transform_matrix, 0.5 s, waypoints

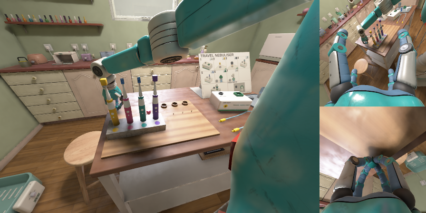R 620 -273 34, 14 -10 -99, 68 73 2, 11, tips 0 -13 122, 12 0 123, 0 11 123, -13 0 123. L 398 173 420, 14 -91 -40, -86 -31 40, 126, tips 0 73 123, 73 0 123, 0 -73 123, -73 0 123. Base. Head -49 33. Camera 135 -67 348, 55 -63 -55, -75 -66 0
right matrix: -0.720 0.681 0.138 0.620 0.674 0.732 -0.098 -0.273 -0.168 0.022 -0.986 0.034; gripper: 0.011; thumb: 0.000 -0.013 0.122; index: 0.012 0.000 0.123; middle: 0.000 0.011 0.123; ring: -0.013 0.000 0.123
left matrix: 0.482 -0.864 0.143 0.398 -0.288 -0.310 -0.906 0.173 0.828 0.396 -0.398 0.420; gripper: 0.126; thumb: 0.000 0.073 0.123; index: 0.073 0.000 0.123; middle: 0.000 -0.073 0.123; ring: -0.073 0.000 0.123
base: 0.000 0.000 0.000
head: -0.854 0.577

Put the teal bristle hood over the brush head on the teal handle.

right matrix: -0.739 0.665 0.109 0.607 0.660 0.747 -0.083 -0.275 -0.136 0.011 -0.991 0.122; gripper: 0.000; thumb: 0.000 0.006 0.111; index: -0.016 0.000 0.103; middle: 0.000 -0.015 0.103; ring: 0.014 0.000 0.103
left matrix: 0.481 -0.865 0.143 0.398 -0.288 -0.310 -0.906 0.173 0.828 0.395 -0.398 0.420
head: -0.851 0.576
